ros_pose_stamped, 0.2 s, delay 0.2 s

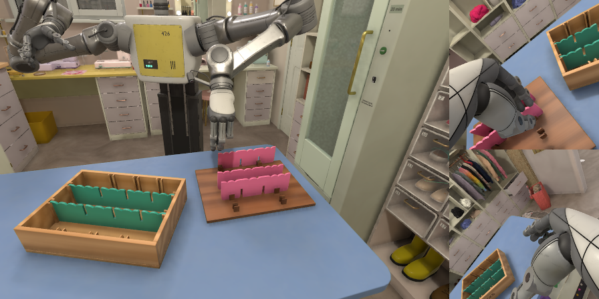R 488 -212 346, 50 75 -42, 76 -62 -20, 104, tips 9 -10 133, 25 112 135, 7 113 135, -11 113 131. L 623 339 135, 4 -4 -100, -96 -28 -2, 13, tips 16 -36 134, 25 -65 136, 7 -65 136, -11 -44 71. Base. Camera 1222 444 454, -87 -12 -49, -14 99 1
right_pose: {position: {x: 0.4885, y: -0.2118, z: 0.3457}, orientation: {x: -0.783, y: -0.312, z: -0.443, w: 0.305}}
right_gripper: {position: 0.1037}
right_thumb: {thumb_x: 0.0088, thumb_y: -0.0100, thumb_z: 0.1331}
right_index: {index_x: 0.0249, index_y: 0.1123, index_z: 0.1349}
right_middle: {middle_x: 0.0065, middle_y: 0.1127, middle_z: 0.1353}
right_ring: {ring_x: -0.0114, ring_y: 0.1131, ring_z: 0.1313}
left_pose: {position: {x: 0.6228, y: 0.3393, z: 0.1353}, orientation: {x: 0.798, y: -0.602, z: 0.025, w: 0.003}}
left_gripper: {position: 0.0135}
left_thumb: {thumb_x: 0.0161, thumb_y: -0.0356, thumb_z: 0.1343}
left_index: {index_x: 0.0253, index_y: -0.0652, index_z: 0.1358}
left_middle: {middle_x: 0.0067, middle_y: -0.0653, middle_z: 0.1356}
left_ring: {ring_x: -0.0107, ring_y: -0.0436, ring_z: 0.0710}
base: {forward: 0.0000, left: 0.0000, turn_left: 0.000}

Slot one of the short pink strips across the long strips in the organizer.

right_pose: {position: {x: 0.4882, y: -0.2114, z: 0.3458}, orientation: {x: -0.784, y: -0.311, z: -0.443, w: 0.305}}
left_pose: {position: {x: 0.5494, y: 0.4120, z: 0.1203}, orientation: {x: 0.818, y: -0.554, z: 0.127, w: 0.085}}
left_gripper: {position: 0.0136}
left_thumb: {thumb_x: 0.0162, thumb_y: -0.0356, thumb_z: 0.1343}
left_ring: {ring_x: -0.0112, ring_y: -0.0434, ring_z: 0.0704}
